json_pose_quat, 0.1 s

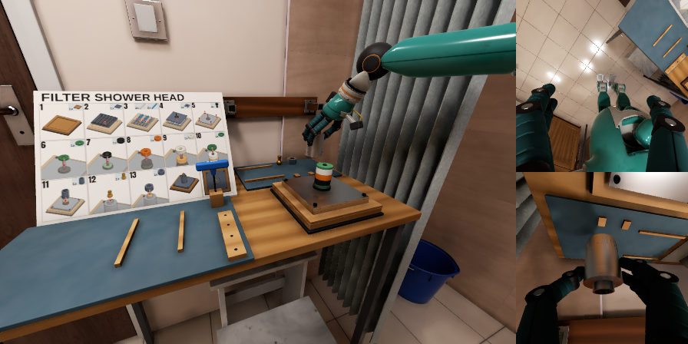R 381 -641 132, 54 -19 -82, 34 94 1, 44, tips 0 -31 145, 12 31 146, -12 30 147. L 342 184 389, 0 -7 -100, 4 -100 7, 126, tips 0 75 145, 12 -74 147, -12 -74 147. Base. Head -52 22. Camera 165 -73 251, 58 -73 -37, -78 -62 0
{"right": {"position": [0.381, -0.641, 0.132], "rotation": [0.299, 0.167, 0.938, -0.049], "gripper": 0.044, "thumb": [0.000, -0.031, 0.145], "index": [0.012, 0.031, 0.146], "middle": [-0.012, 0.030, 0.147]}, "left": {"position": [0.342, 0.184, 0.389], "rotation": [0.037, 0.999, 0.022, -0.002], "gripper": 0.126, "thumb": [0.000, 0.075, 0.145], "index": [0.012, -0.074, 0.147], "middle": [-0.012, -0.074, 0.147]}, "base": [0.000, 0.000, 0.000], "head": [-0.900, 0.383]}

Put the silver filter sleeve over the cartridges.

{"right": {"position": [0.355, -0.600, 0.152], "rotation": [0.301, 0.098, 0.948, -0.024], "gripper": 0.030, "thumb": [0.000, -0.015, 0.141], "index": [0.012, 0.017, 0.143], "middle": [-0.012, 0.016, 0.144]}, "left": {"rotation": [0.036, 0.999, 0.021, -0.002]}}
